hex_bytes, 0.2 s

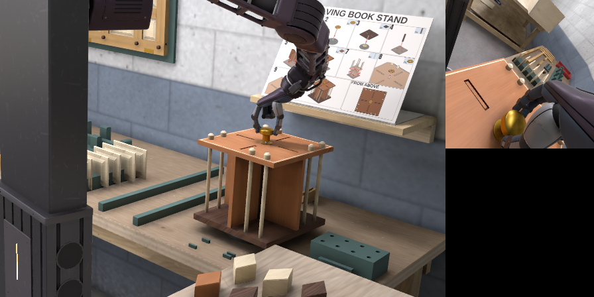R 141 412 1665, 0 100 0, -88 0 47, 33, tips 13 16 105, 20 62 106, 5 62 106, -8 34 55, -18 33 50. Base. Camera 696, 2 27 96, 100 -6 0

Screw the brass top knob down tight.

8077FD8068087F18DDCAB7FC8707E87F57CB7F07FF7D97EF8007FE7E680A8007F0800800800
